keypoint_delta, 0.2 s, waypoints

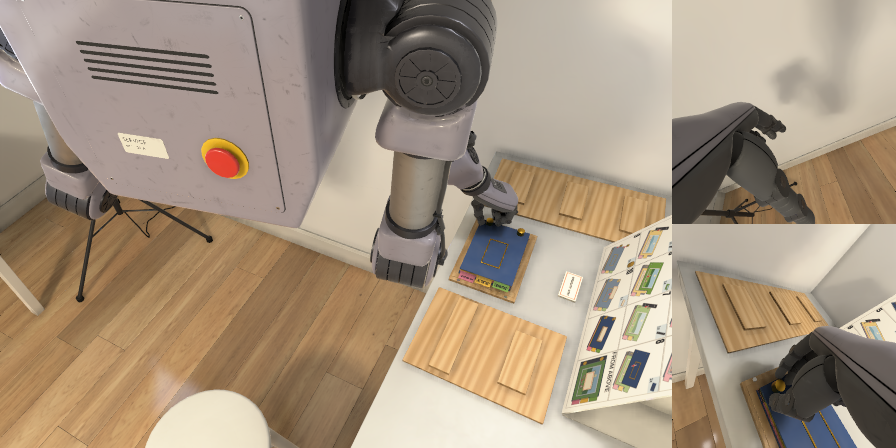R 304 834 787, 0 100 -1, 99 0 13, 20, tips 15 29 125, 22 64 125, 5 64 125, -11 40 66, -27 38 59. L -374 726 1042, 0 100 0, -29 0 -96, 96, tips 15 12 123, 26 -105 124, 5 -106 125, -16 -106 122, -40 -102 103. Base. Camera 1619, -4 73 69, 100 5 0

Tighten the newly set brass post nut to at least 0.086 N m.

R501500499502500482497500521t500500500i500500500m500500500r500500500l500500500 L500500500i500500500m500500500 B500500500
